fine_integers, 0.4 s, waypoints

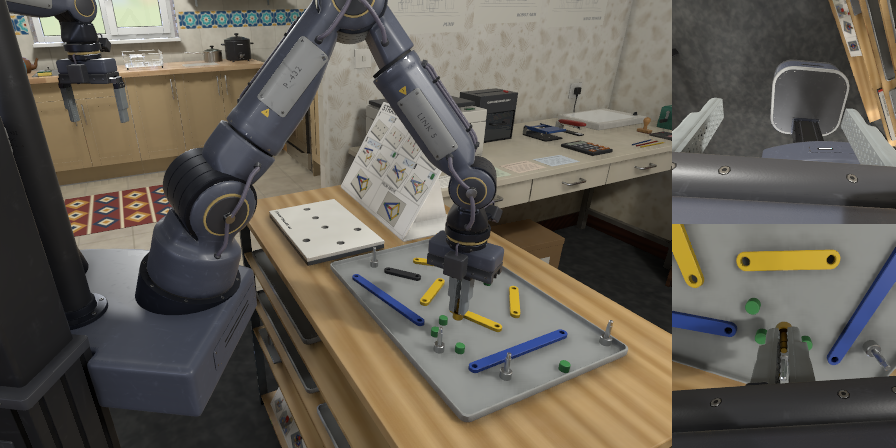R 136 -590 69, 0 0 -100, -50 -87 0, 7. L 402 191 327, 0 0 -100, 0 -100 0, 110. Base. Camera -544 -484 536, 89 14 -42, 14 -99 -2
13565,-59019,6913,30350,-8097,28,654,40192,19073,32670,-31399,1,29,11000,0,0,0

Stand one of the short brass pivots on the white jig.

19925,-54064,9913,30419,-7942,15,13,40211,19138,32646,-31416,0,14,11000,-7,-26,5
